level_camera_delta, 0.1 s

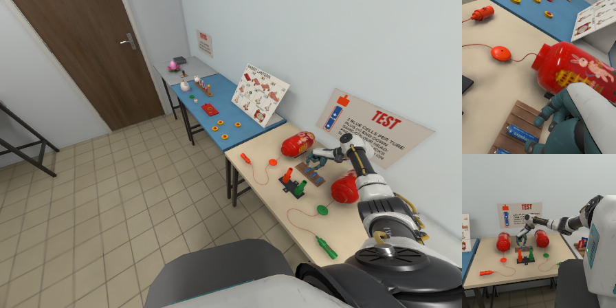R 418 647 480, -16 98 -9, -54 -1 84, 10, tips 15 29 124, 15 65 125, 6 43 74, -10 40 66, -22 39 59. Base. Camera 690, 0 76 66, 100 0 0

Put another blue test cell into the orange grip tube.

R500502501500499499499t500500500i500500500m500500500r500500500l500500500 B500500500
